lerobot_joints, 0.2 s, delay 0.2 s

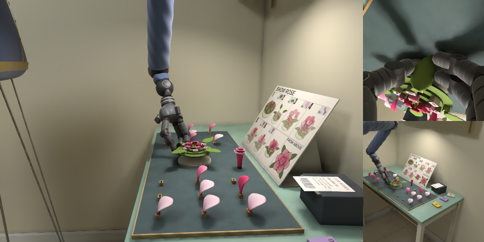R joints 92 -10 -139 84 -77 7 147, 688 -32 850, 3 -57 -82, 82 48 -31, 27, tips 0 -25 176, 15 22 177, -15 28 179. Torso joints 864. Base. Camera 435 -926 1174, 28 93 -23, 96 -29 -2
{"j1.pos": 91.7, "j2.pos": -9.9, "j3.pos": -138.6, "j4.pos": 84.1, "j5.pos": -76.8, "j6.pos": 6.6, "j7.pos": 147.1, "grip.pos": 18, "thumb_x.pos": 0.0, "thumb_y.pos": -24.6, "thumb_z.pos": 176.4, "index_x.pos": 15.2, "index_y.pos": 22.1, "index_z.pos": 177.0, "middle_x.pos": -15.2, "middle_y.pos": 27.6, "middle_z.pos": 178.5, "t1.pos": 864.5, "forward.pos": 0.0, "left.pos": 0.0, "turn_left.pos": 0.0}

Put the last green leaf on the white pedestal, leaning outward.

{"j1.pos": 93.1, "j2.pos": -8.7, "j3.pos": -137.1, "j4.pos": 86.3, "j5.pos": -75.9, "j6.pos": 6.1, "j7.pos": 146.7, "grip.pos": 8, "thumb_x.pos": 0.0, "thumb_y.pos": -20.1, "thumb_z.pos": 175.6, "index_x.pos": 15.2, "index_y.pos": 21.6, "index_z.pos": 176.8, "middle_x.pos": -15.2, "middle_y.pos": 21.1, "middle_z.pos": 177.1, "t1.pos": 864.6, "forward.pos": 0.0, "left.pos": 0.0, "turn_left.pos": 0.0}
